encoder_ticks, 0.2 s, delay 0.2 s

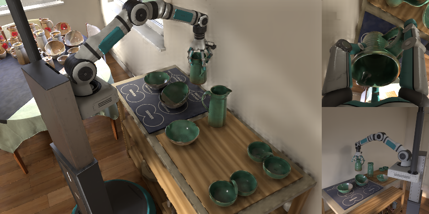R joints 9 53 60 0 66 -141, 747 -107 1136, 0 0 -100, -67 75 0, 78, tips 0 -47 146, 96 -31 142, 26 38 146, -28 39 147, -88 -28 145. Torso joints 871. Base. Camera -354 -1027 1900, 51 60 -61, 73 -68 -6
2150,2656,2734,2050,2803,447,78,0,-47,146,96,-31,142,26,38,146,-28,39,147,-88,-28,145,871,0,0,2048

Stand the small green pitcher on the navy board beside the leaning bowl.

2109,2796,2622,2046,2773,363,64,0,-17,136,96,-31,143,7,14,135,-9,13,136,-89,-28,145,872,0,0,2048
